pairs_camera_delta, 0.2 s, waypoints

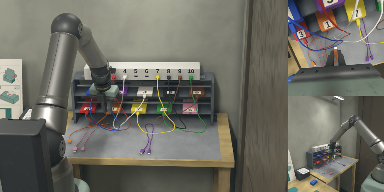R -149 60 1981, 10 79 60, 95 11 -30, 11. Camera 978, -3 -91 -40

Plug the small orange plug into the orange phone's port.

position x=+9 y=+13 z=+60 rotation rx=-0.2 ry=-10.1 rz=-4.6 grip=-11
